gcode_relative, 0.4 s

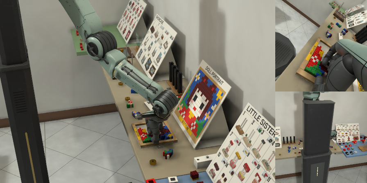R 377 -302 22, -4 3 -100, 8 100 3, 20, tips 22 28 129, 23 84 131, 8 52 86, -13 48 77. Base. Camera -58 -1732 940, 23 87 -43, 96 -28 -5

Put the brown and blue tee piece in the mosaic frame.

G91 G1 X5.1 Y12.2 Z9.3
M100 (middle) 0.0 -0.7 1.3
M100 (ring) 0.0 0.3 1.1
